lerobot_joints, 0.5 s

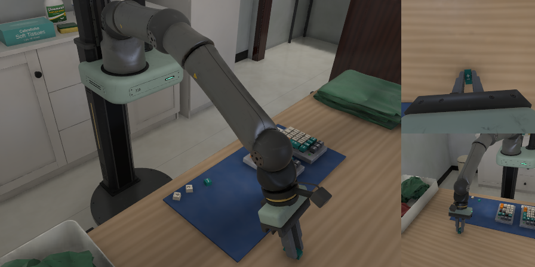R joints 16 74 13 44 -8 40 -13, 829 -135 27, 40 2 -91, 6 -100 0, 16. Torso joints 521. Base. Camera 978 -572 596, -57 59 -57, 70 71 2
{"j1.pos": 16.0, "j2.pos": 74.1, "j3.pos": 12.9, "j4.pos": 43.7, "j5.pos": -8.1, "j6.pos": 39.8, "j7.pos": -13.3, "grip.pos": 15, "t1.pos": 521.0, "forward.pos": 0.0, "left.pos": 0.0, "turn_left.pos": 0.0}

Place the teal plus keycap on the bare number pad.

{"j1.pos": 12.9, "j2.pos": 56.8, "j3.pos": 9.8, "j4.pos": 73.7, "j5.pos": -8.0, "j6.pos": 26.3, "j7.pos": -5.5, "grip.pos": 7, "t1.pos": 521.0, "forward.pos": 0.0, "left.pos": -0.1, "turn_left.pos": 0.0}
